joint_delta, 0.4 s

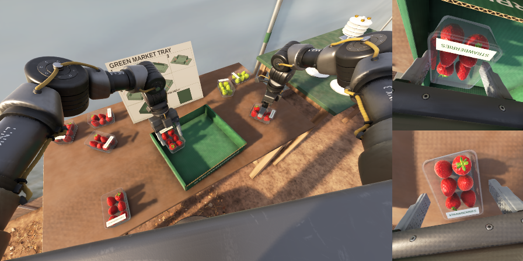R joints 91 36 -126 59 -60 19 -111, 609 -456 64, -1 0 -100, 74 -68 0, 98. L joints 88 -1 -117 62 -65 34 1, 511 25 71, -37 -17 -91, 43 -90 -1, 78. Torso joints 824. Base. Camera 122 -14 659, 57 -10 -82, -18 -98 0

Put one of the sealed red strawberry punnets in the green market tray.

R465490499472528498496478 L470485480459516500482515 B500500500
